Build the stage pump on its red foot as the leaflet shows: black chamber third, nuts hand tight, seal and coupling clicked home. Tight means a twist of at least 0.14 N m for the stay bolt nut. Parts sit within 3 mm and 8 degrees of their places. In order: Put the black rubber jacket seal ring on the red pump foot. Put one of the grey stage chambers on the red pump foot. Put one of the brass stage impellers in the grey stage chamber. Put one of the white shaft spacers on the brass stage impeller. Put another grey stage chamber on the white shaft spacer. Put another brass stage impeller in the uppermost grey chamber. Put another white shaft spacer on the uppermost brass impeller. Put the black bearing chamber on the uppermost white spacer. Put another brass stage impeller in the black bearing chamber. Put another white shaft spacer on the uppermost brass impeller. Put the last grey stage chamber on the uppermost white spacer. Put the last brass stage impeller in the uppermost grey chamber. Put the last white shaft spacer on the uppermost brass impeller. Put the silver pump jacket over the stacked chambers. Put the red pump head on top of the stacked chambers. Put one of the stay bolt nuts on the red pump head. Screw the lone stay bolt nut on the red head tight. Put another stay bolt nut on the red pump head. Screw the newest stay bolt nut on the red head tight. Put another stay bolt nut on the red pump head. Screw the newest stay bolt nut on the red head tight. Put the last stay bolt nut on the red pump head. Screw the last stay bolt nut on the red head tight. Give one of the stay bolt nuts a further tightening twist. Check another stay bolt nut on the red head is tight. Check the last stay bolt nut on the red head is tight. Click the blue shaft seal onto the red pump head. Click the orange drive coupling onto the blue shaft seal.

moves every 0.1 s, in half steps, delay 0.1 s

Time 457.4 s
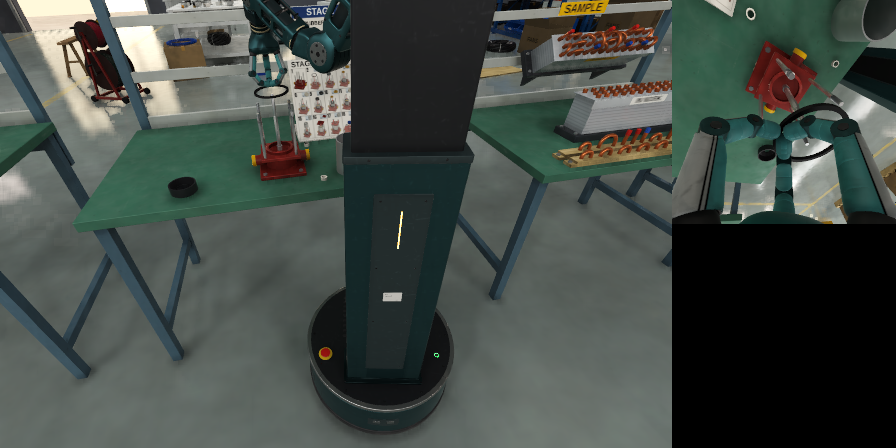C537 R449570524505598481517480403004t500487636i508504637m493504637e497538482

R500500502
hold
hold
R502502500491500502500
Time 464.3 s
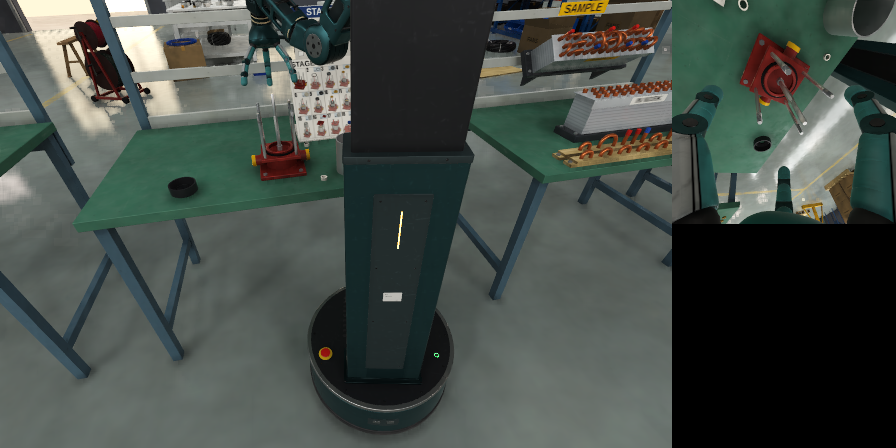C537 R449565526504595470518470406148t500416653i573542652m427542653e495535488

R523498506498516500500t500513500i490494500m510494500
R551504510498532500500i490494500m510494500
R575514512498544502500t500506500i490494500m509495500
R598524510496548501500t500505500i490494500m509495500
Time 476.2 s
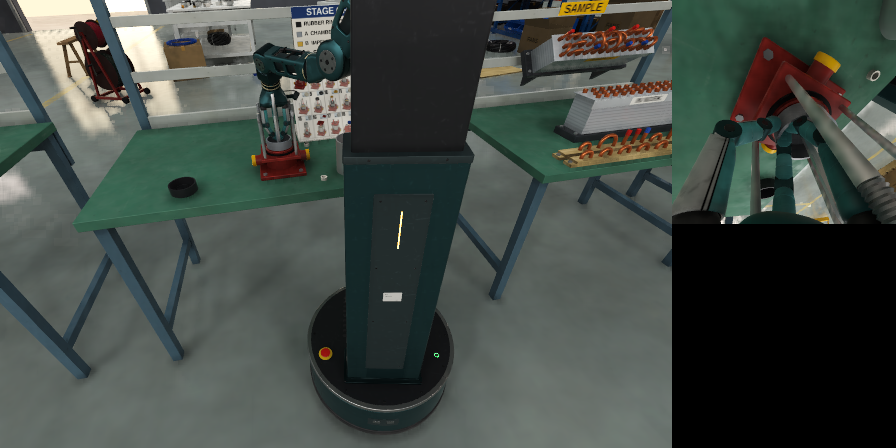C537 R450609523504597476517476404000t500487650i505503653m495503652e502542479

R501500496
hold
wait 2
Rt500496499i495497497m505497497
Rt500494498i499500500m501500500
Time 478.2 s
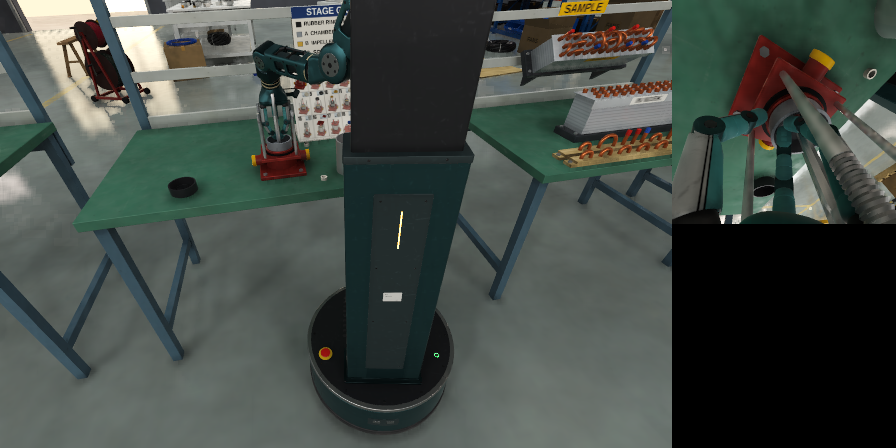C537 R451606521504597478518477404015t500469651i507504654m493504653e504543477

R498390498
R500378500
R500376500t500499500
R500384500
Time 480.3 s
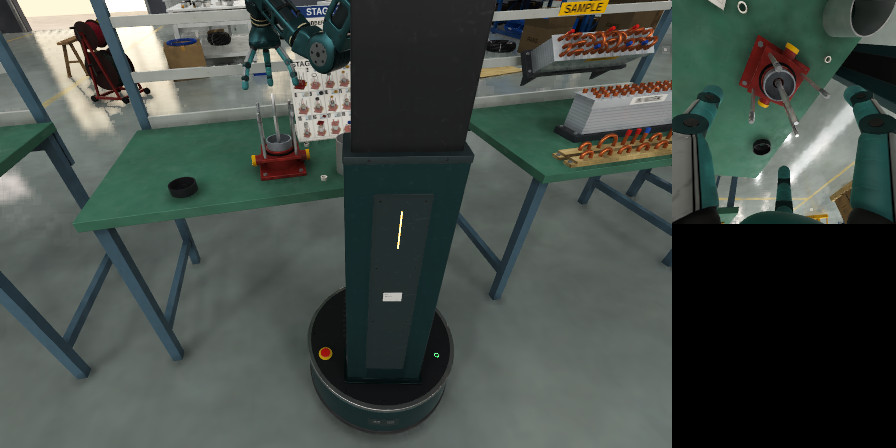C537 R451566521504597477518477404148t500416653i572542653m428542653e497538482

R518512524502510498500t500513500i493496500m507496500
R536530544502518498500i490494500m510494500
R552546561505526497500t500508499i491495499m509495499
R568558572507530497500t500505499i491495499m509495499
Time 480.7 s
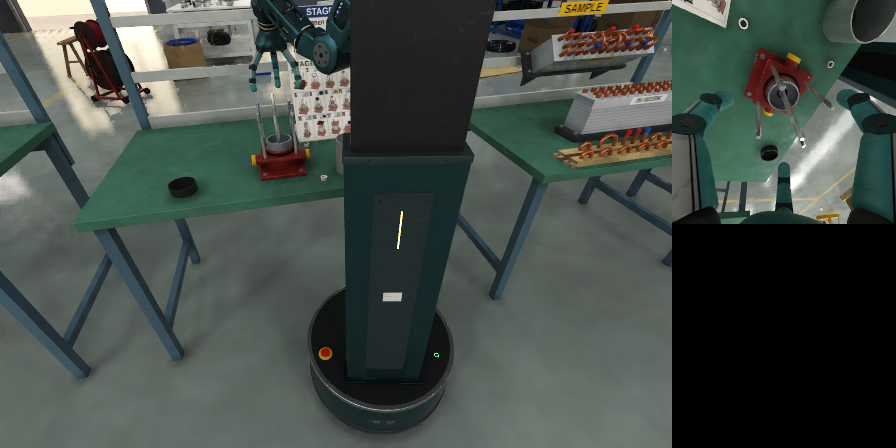C537 R456570527503598479508478403129t500428653i563537653m436537653e499539483

R576564573507532497500t500504500i490494500m509495500
R585568569507532495500t500505500i489494500m510494500
R590568564509530496500t500507500i489494500m510494500
R595568555509528496500t500508500i490494500m510494500
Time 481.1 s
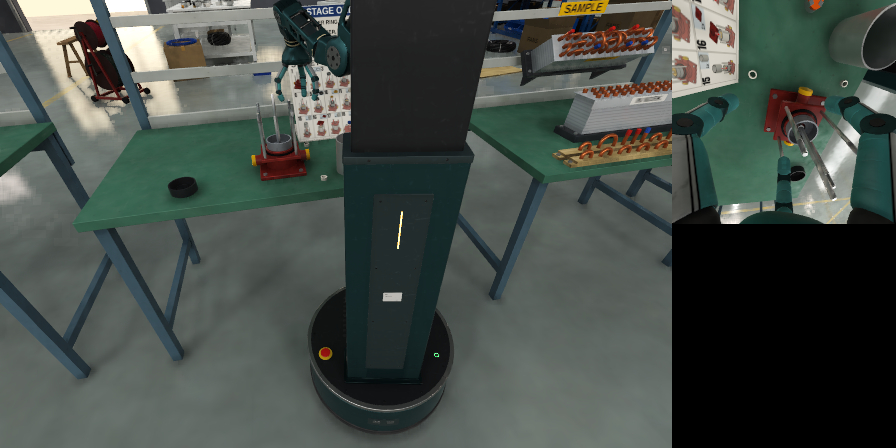C537 R473584542501598482485483403106t500435652i551530652m448530653e507542486

R601566548507528495500t500508500i489494500m510494500
R606564541507528493500t500508500i489494496m510494498
R607560537509528494500t500508500i490494492m510494493
R610558531509528496500t500508500i490494487m510494489
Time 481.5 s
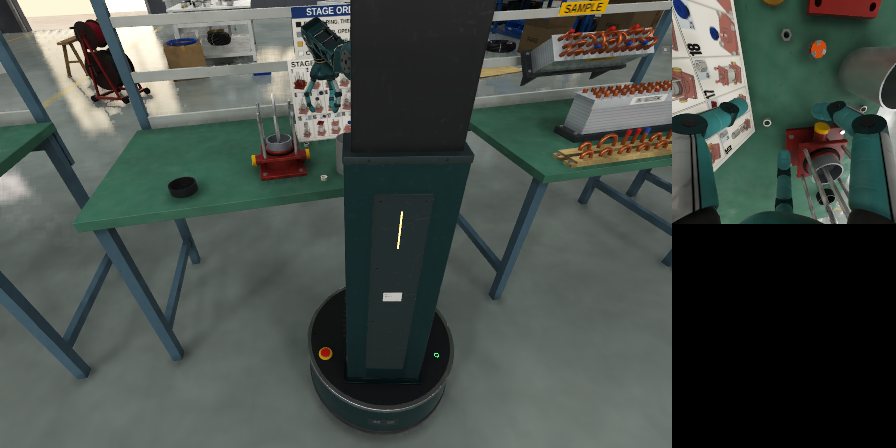C537 R494598552501599487465488407079t500445652i537522650m461523651e516544485

R612556530509526496500t500510498i490494488m511494487
R614556524511526498500t500512493i490494493m510494491
R614554520513526498500t500511490i492496497m509495495
R607554514512524500500t500512487i497498499m502499498
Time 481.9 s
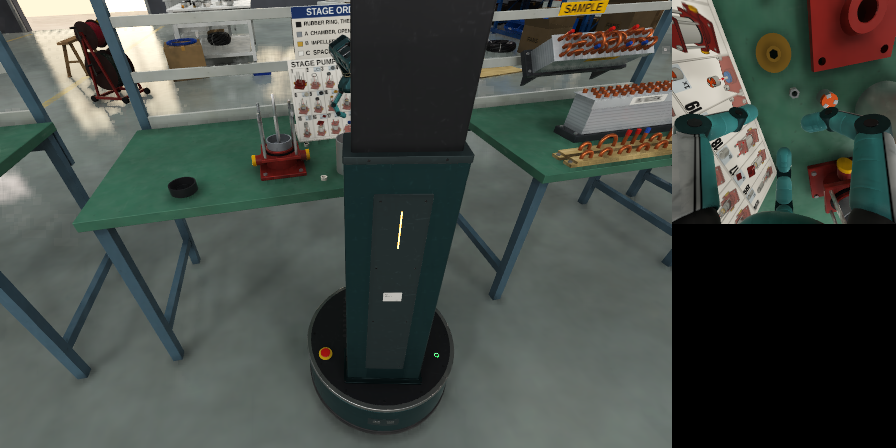C537 R518610558501600493447494415049t500459648i525514637m474515637e525546484

R593552512512520500500t500511491i498499500m503498500
R562544506508512500500t500509495i499499500m502499500
R530534504506506499500t500506499
R510518502t500495503i497498498m503498498
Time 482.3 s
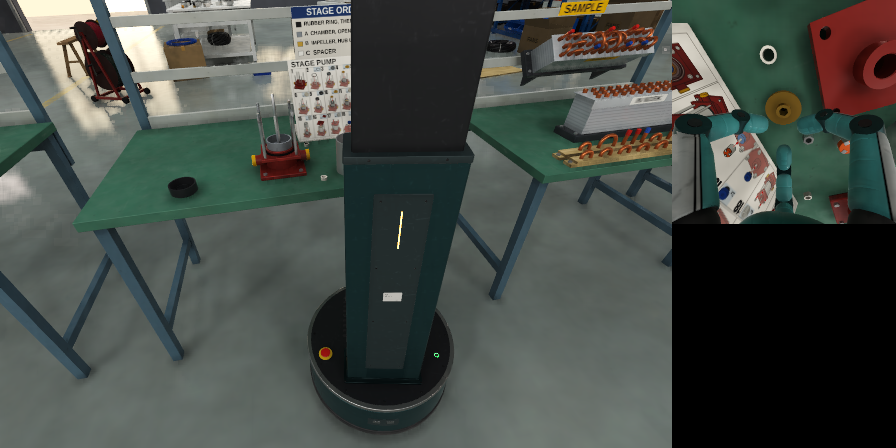C537 R535620559500600499437499422035t500473637i522512637m478513637e531547482

Rt500498500i492495495m508496495
R498500500t500503499i501500500m500500501
Rm498501502
R500502500500498500500m496502502
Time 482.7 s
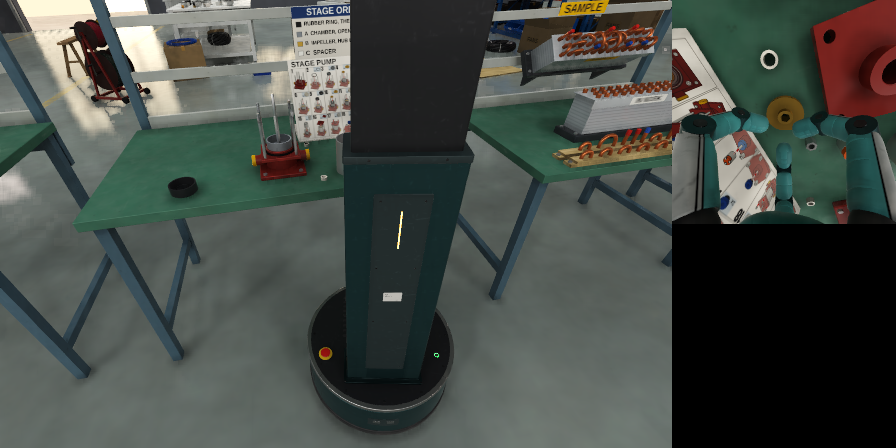C537 R535621560500600500437500423029t500473637i518511635m482511635e531547482

R500510500500486500500
R498520498500474500500
R498532498500464500500
R500538498500460500500
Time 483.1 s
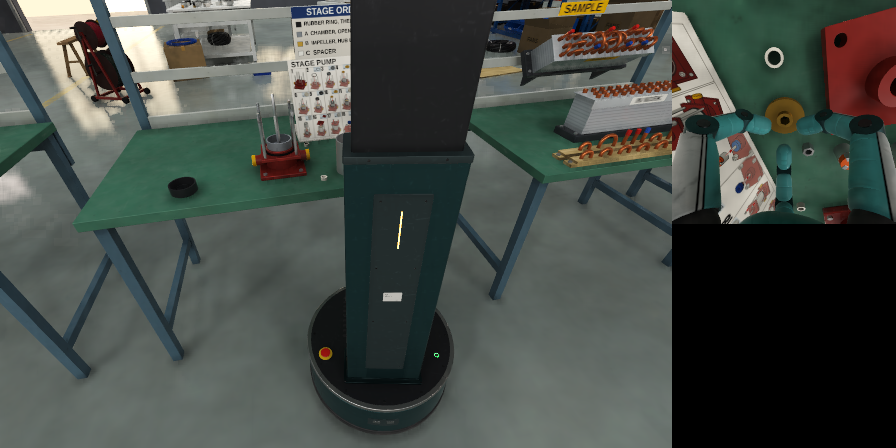C537 R535624559500600500447500415033t500475637i521512636m479512636e531548482

R500536498500472500500
R500528500502488500500
R500516500
hold
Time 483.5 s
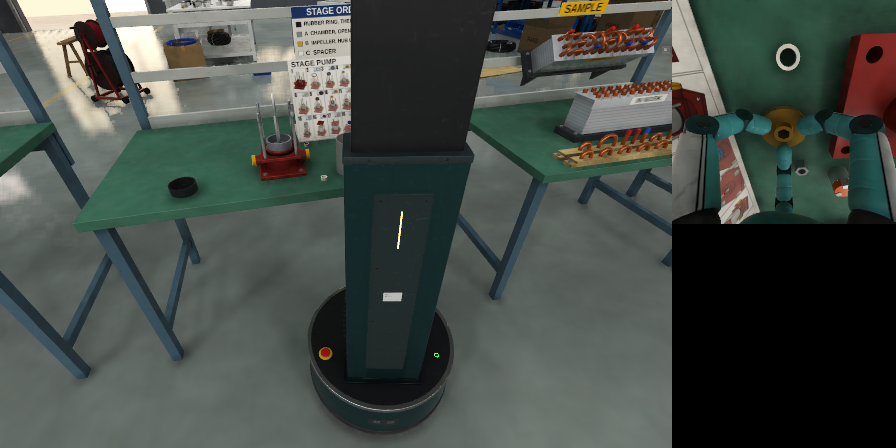C537 R535631559500600500462500407033t500475637i521512636m479512636e532547482

hold
Rt500504500i498499500m502499500
Rt500506500i496498500m504498500
hold
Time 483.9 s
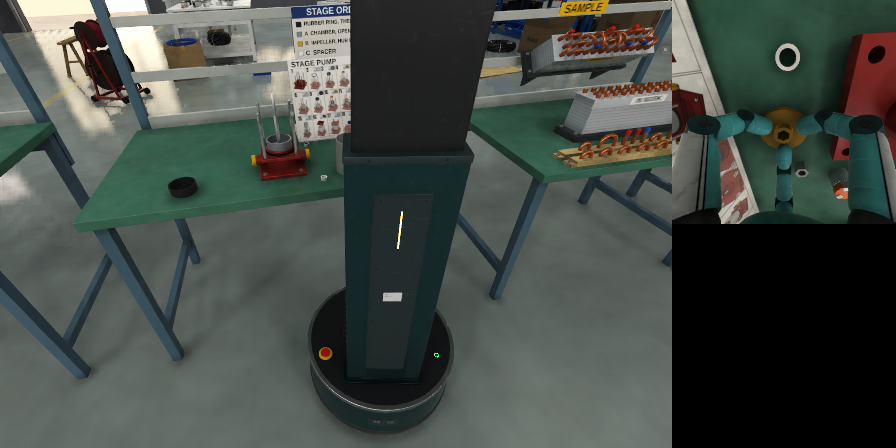C537 R535632559500600501462501408030t500478637i520512636m480512636e532547482

Rt500504500i496498500m504498500
Rt500498500i496498500m504498500
Ri496498500m504498500
Rt500501499i499499499m502499499
Rt500506497i495497496m506497496
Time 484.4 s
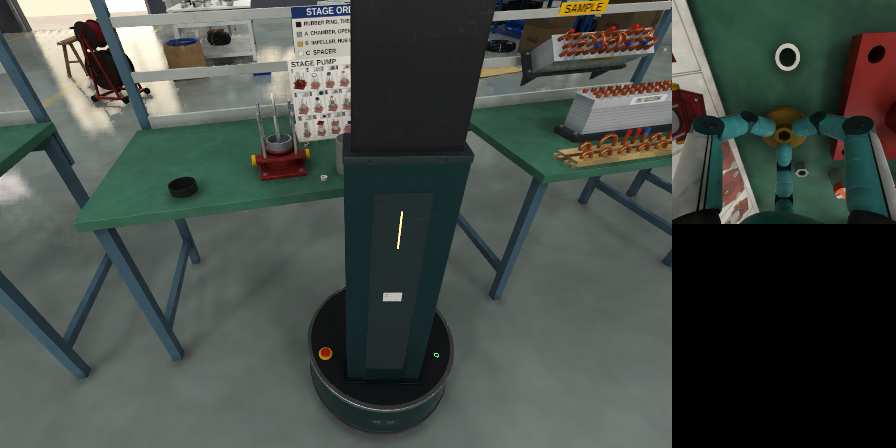C537 R535631559500600500462501408022t500480637i516509637m484509637e532547482

Rt500508496i491495493m509495493
Rt500508496i490494493m510494493
hold
Rt500506496
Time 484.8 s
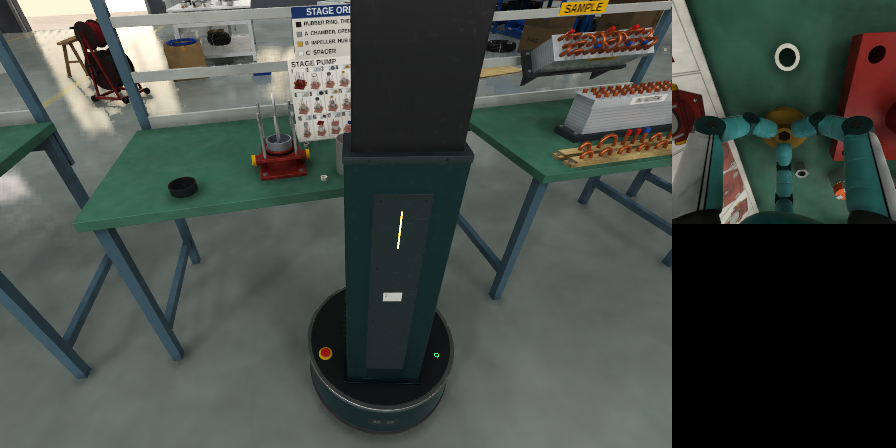C537 R535632559500600500462500408019t500483635i516509635m485509636e532547482

hold
hold
R500488502
R500472500
R498456498
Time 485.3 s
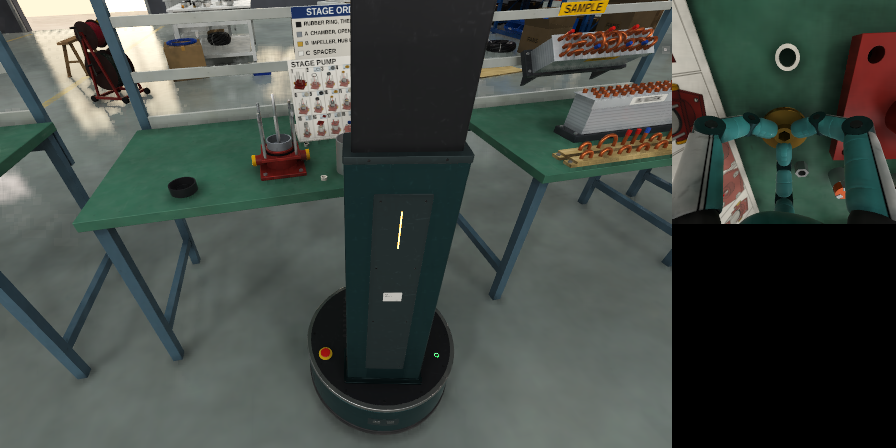C537 R535631559500600500462501408019t500483635i516509635m485509635e532547482

R493442495
R470426484498496500500
R444418471498492500500
R422416459500488500500
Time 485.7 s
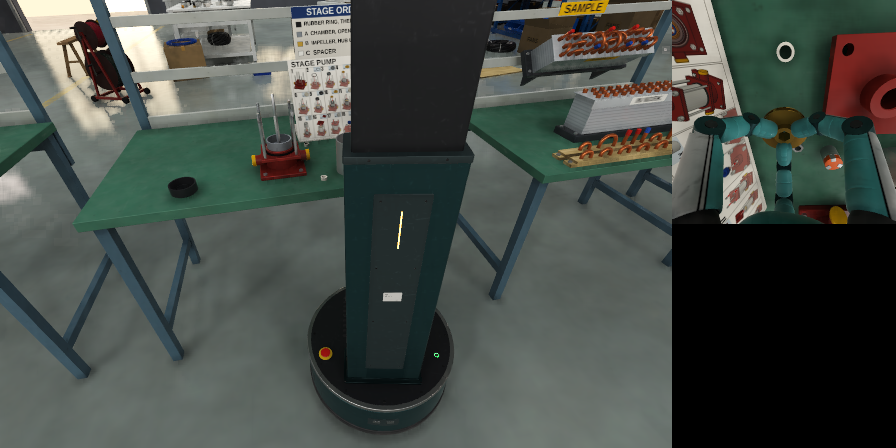C537 R533619558500600501463501407019t500483635i516509635m485509635e532549477

R410418450500484500500
R404420447498482500500
R402422447498480502500
R402424447498480502500
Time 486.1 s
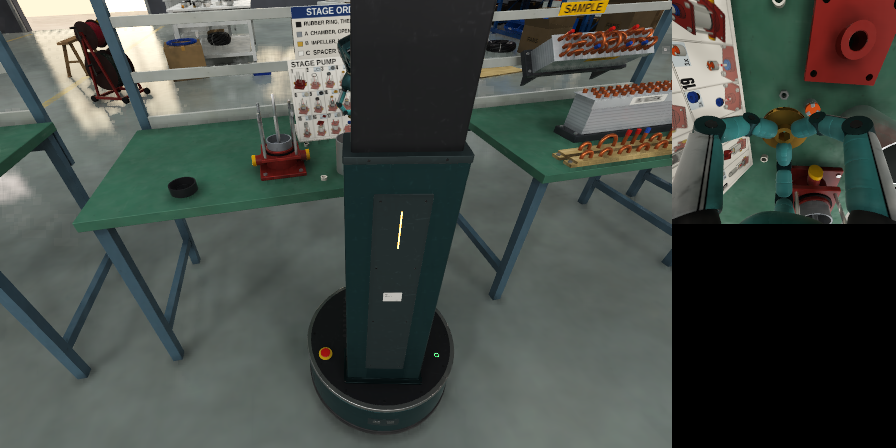C537 R515601548501600501473501404019t500483635i516509635m485509635e529551468

R400426446498480502500
R398428446498480502500
R399430444498480500500
R397430444498480500500
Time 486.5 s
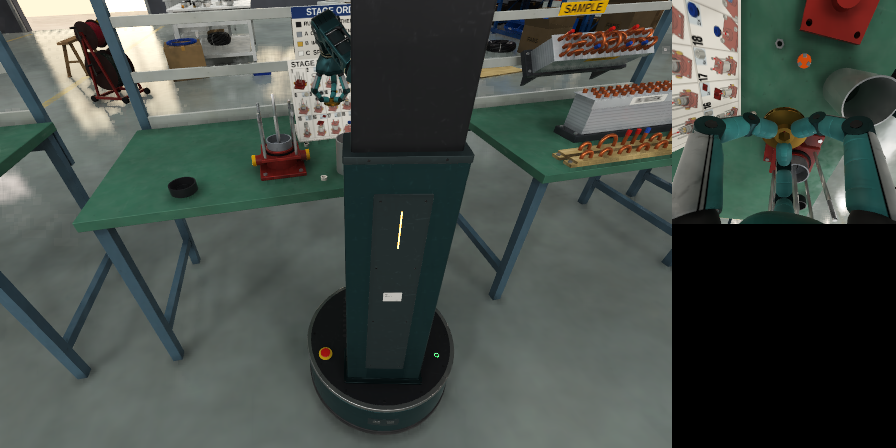C537 R494586537500600501487501401019t500483635i516509635m485509635e525551467

R395432443498478502500
R393436443498478502500
R395442441498478502500i489495494m510496494
R397460442500478500500i489495494m510496494
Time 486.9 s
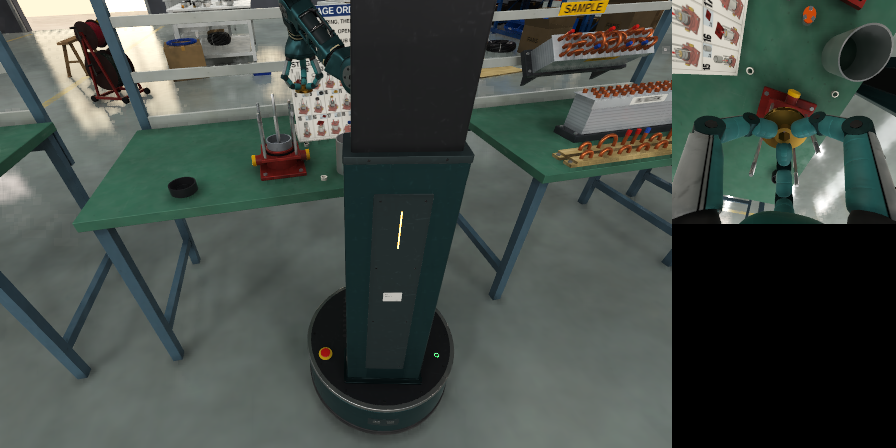C537 R472571526500600501502501400019t500483635i516509635m485509635e515548470

R407480446500478498500i489495493m510496493
R434502461500482500500i489496493m511496493
R463514479500490500500i489496493m511496493
R487514493i489496493m511496493
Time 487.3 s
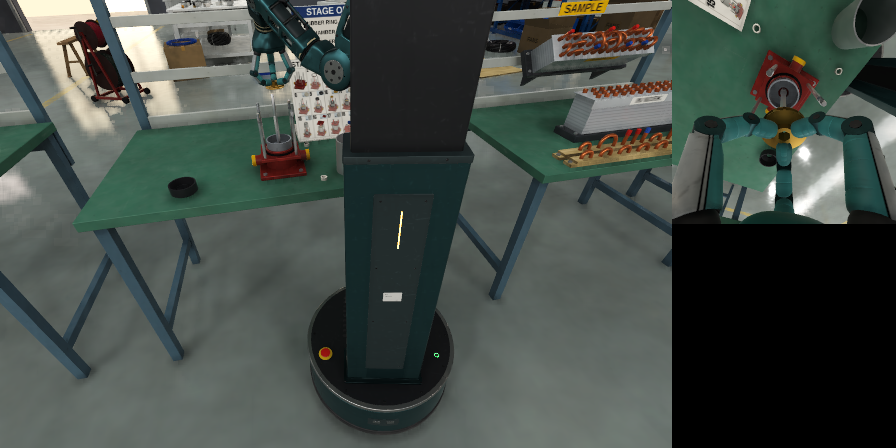C537 R453567515501600501517501402019t500483635i515509636m485509636e504545470

Ri489496493m511496493
R502500500500500502500i489496493m511496493
Ri489496493m511496493
R500500500i489496493m511496493
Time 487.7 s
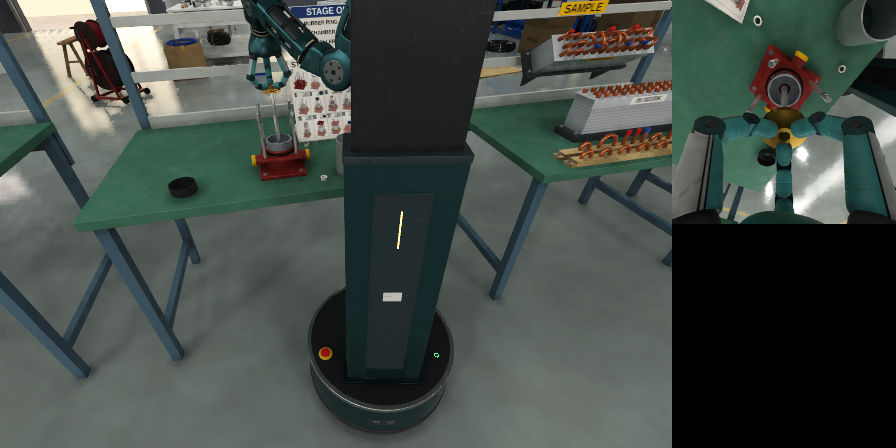C537 R452568514501600501519501402019t500483635i515509636m485509636e504545469

R500506500i489496493m511496493
R500512500498500500500i489496493m511496493
R502516500i489496493m511496493
R502516500i489496493m511496493
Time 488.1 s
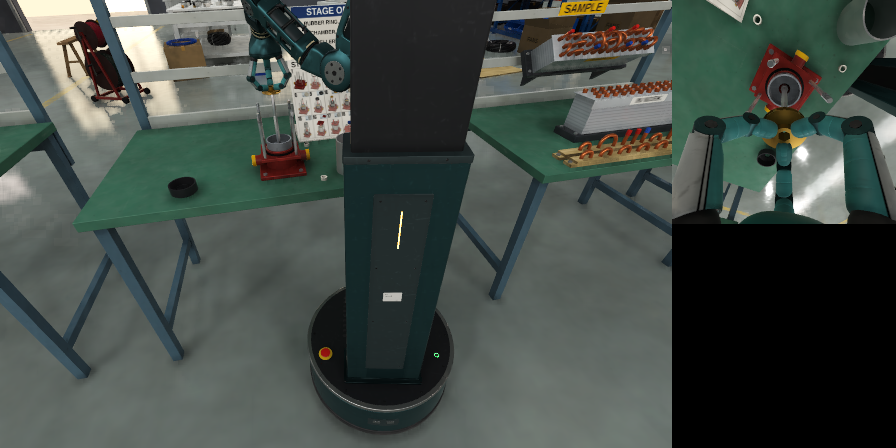C537 R452570514501600501519501402019t500483635i515509636m485509636e505546469

R500514500i489496493m511496493
R500510500i489496493m511496494
Ri489496493m511496494
Ri489496493m511496494
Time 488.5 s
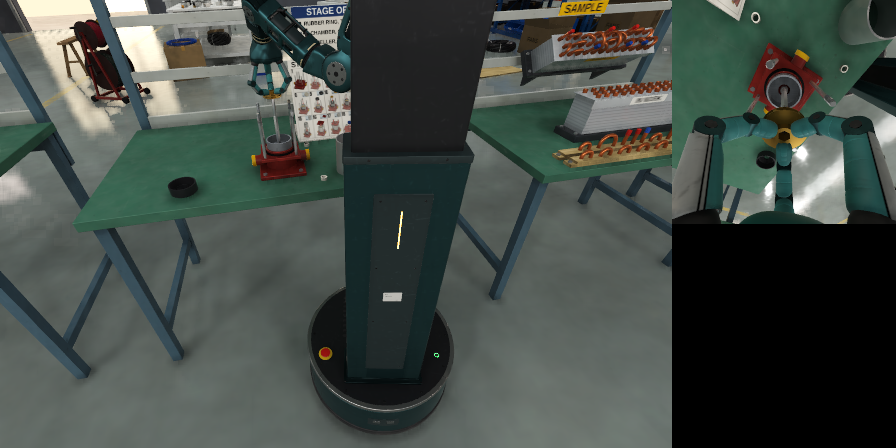C537 R452573514501600501519500402018t500483635i515509636m485509636e506546469

Ri489496493m511496493
Ri489496493m511497493
R500502500i489496493m511497493
R500516500i489496493m511497493
R500536500i489496493m511497493
R500556500i489496493m511497493
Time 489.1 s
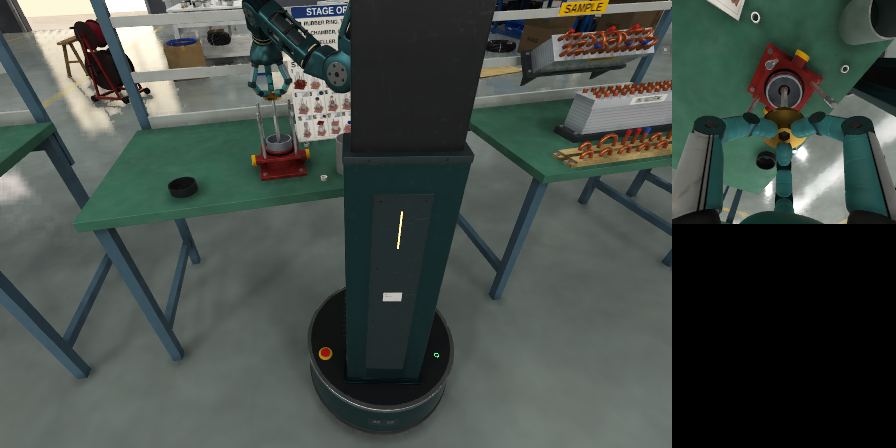C537 R452574514501600501519500402018t500483635i515509636m485509636e506546469

R500566500i489496493m511497493
R500558498i489497493m511497494
R500540500i489497493m511497494
R500530500i489497493m511497494
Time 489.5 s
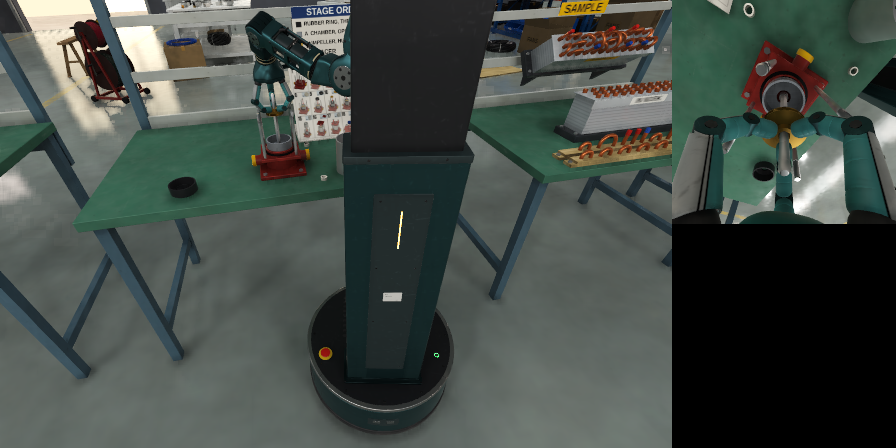C537 R452587514501600500519500402018t500483635i515509636m485509636e510548467

R500526500i489497493m511497493
R500516500i489497493m511497493
Ri489497493m511497493
R500500500i489497493m511497494
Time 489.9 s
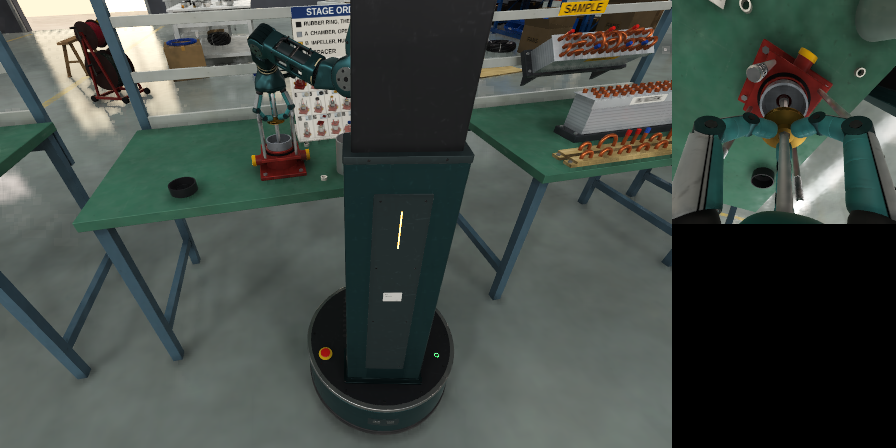C537 R452592514501600501519500402018t500483635i515509636m485509636e511548466

Ri488497493m511497494
Rt500492502m510494493
Rt500489504i493496496m507496496
Rt500489504
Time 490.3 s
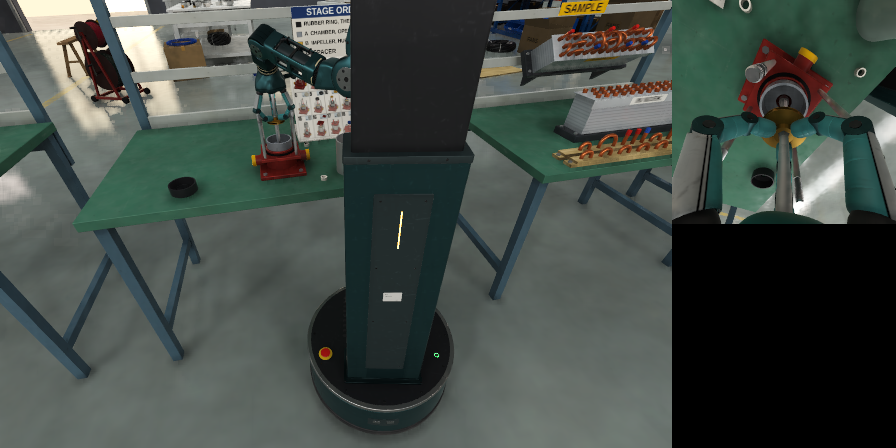C537 R452592514501600500519500402020t500479636i515509636m485508636e511548466

Rt500489503
Rt500488502m505497496
Rt500488502
Rt500488502
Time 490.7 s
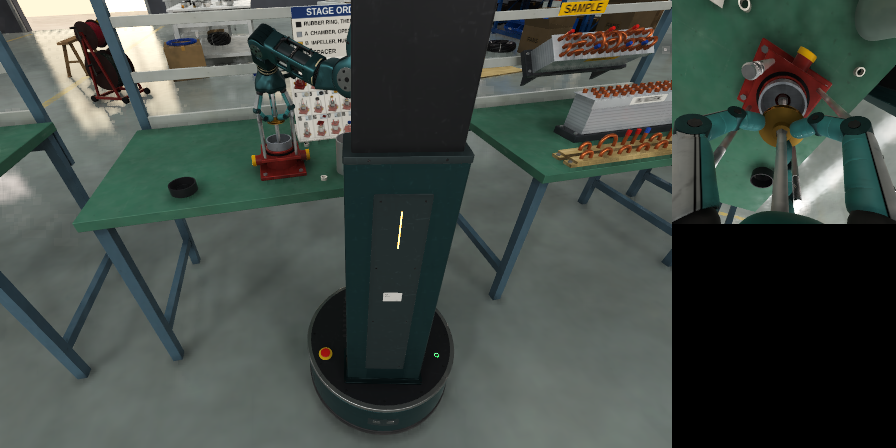C537 R452592514501600501519501402028t500466638i514508635m486508635e511548466

Rt500487502i495497496
Rt500486502m505497497
Rt500486502
Rt500486501
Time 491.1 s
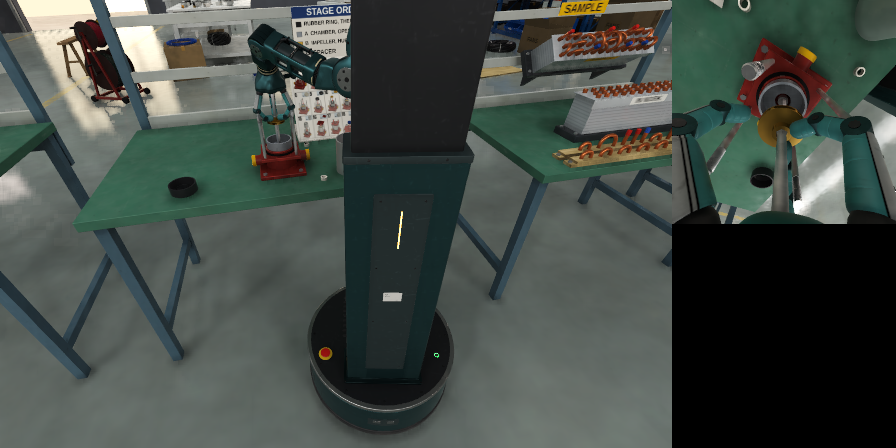C537 R452592514501600501519500402039t500449642i514508635m486508635e511548466

hold
hold
R499500506492500499500
R499502506482500497500
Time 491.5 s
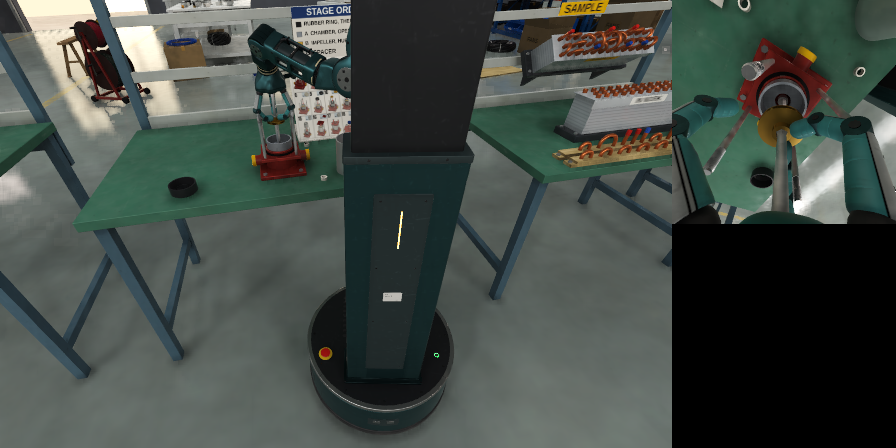C537 R452592514501600500519500402047t500437642i514508635m486508635e511548466

R499502506472500495500
R499504504469500492500
R499502504467500492500
R499502504467500494500
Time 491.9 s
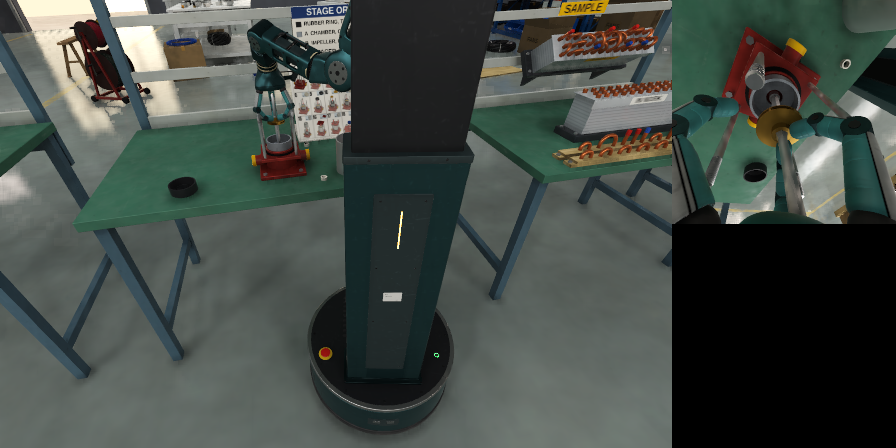C537 R452593513505598481519480404046t500437642i514508635m487508635e507546471

R499502504467500494500
R499502504467500494500
R499502504467500494500t500488500
R499502504467502494500
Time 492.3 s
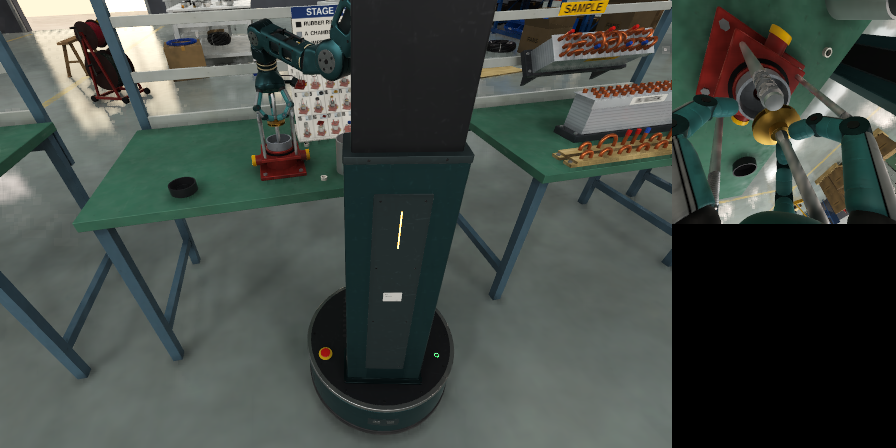C537 R452593512509590457517456412045t500436642i513507634m488507634e501542479

R499500504471500494500t500490500
R501500504476500496500t500493501
R502498502486500497500t500493501
Rt500493500
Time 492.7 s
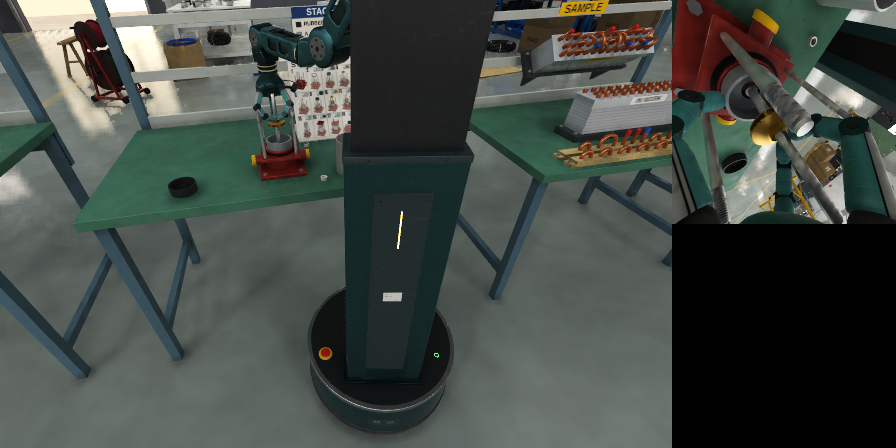C537 R452593512512580441515440422053t500422643i512507634m489506634e497536487

hold
hold
Rt500501504
Rt500498503
Rt500490498
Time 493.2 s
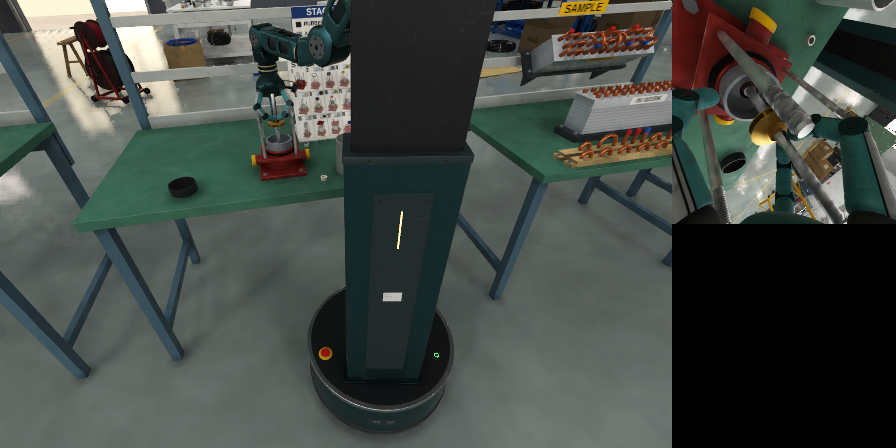C537 R452593512512579440515439422056t500417644i512507634m489506634e497536488

Rt500487496
Rt500488496
Rt500491497
Rt500492497
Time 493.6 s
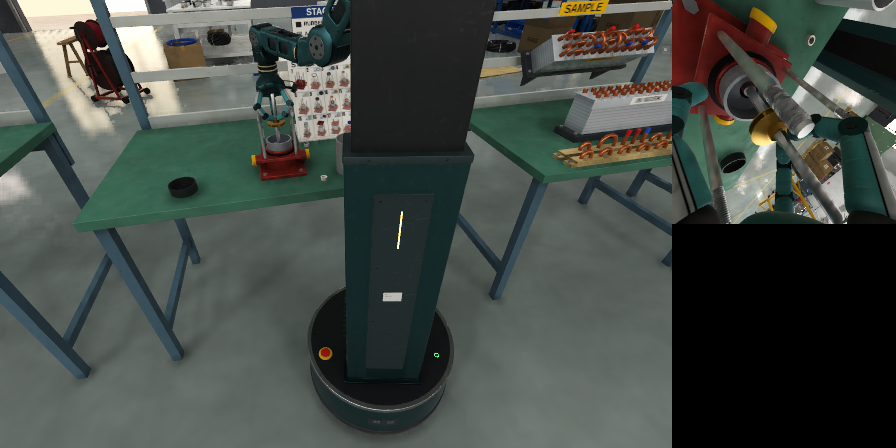C537 R452593512512579440515439422065t500404642i512507634m489506634e497536488

Rt500493497
Rt500494497
Rt500494497
hold
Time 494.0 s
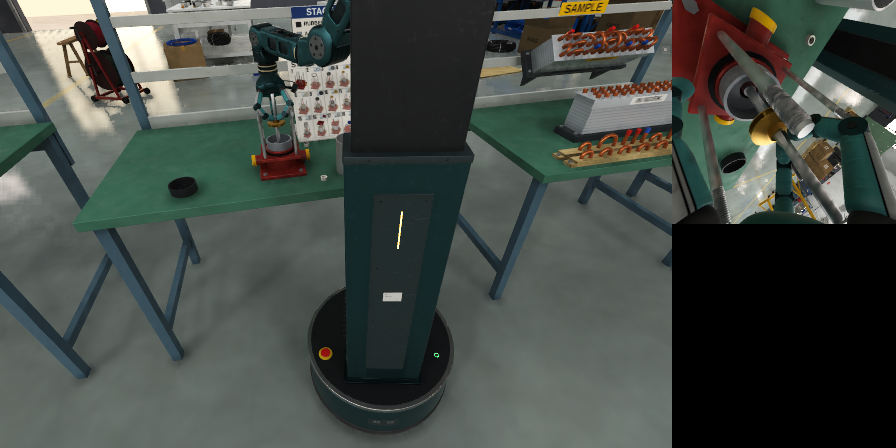C537 R452593512512579440515439422071t500394638i512507634m489506634e497536488

hold
R499512504
R499524504
R500534502t500496497
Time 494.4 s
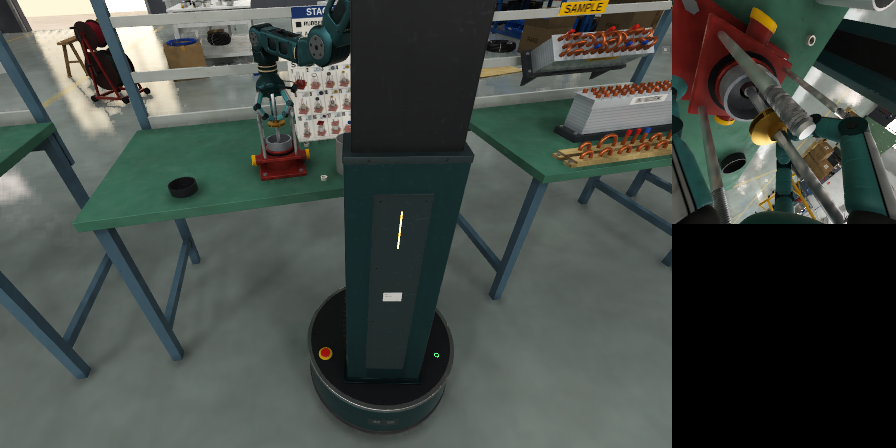C537 R452594512512579440515439422074t500390636i512507634m489506634e496536488

R499538504
R499540504t500496496
R500538502t500497498
R500538502
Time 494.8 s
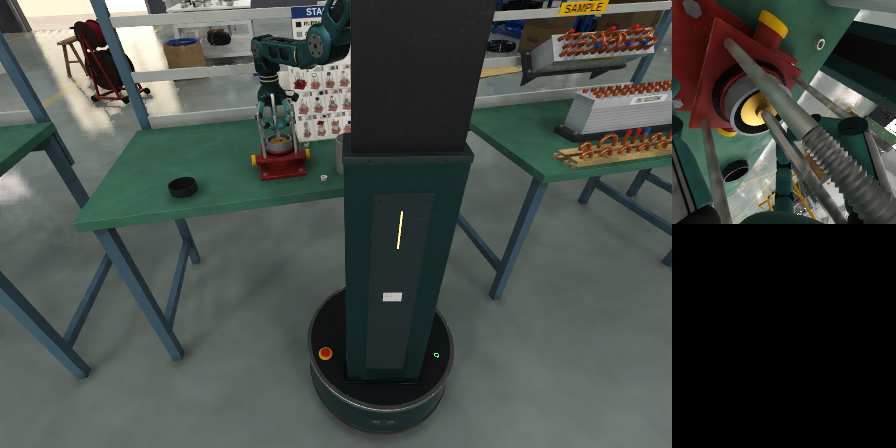C537 R452602512512579440515439423076t500386633i511507633m489506633e496535489

R500538502
R499536504
R499530504
R500518502
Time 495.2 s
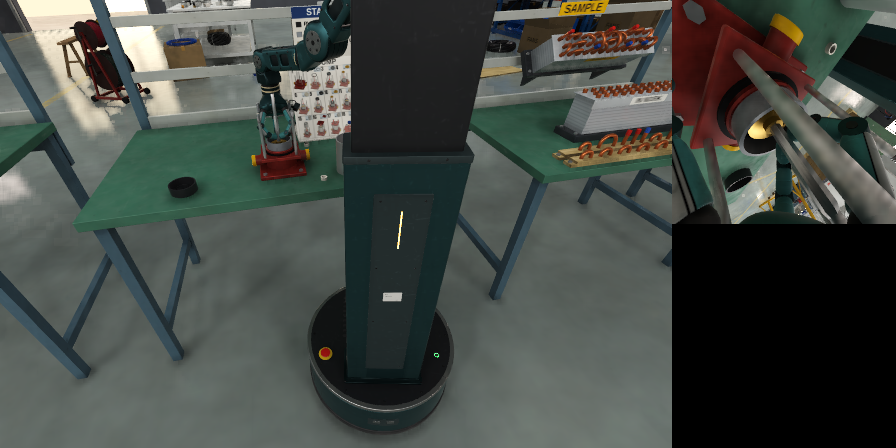C537 R452609512513579440515439423078t500384632i511507633m489506633e494533490

R500506502
R500506502m502499500
hold
Ri505503503m494504505
Ri507504505
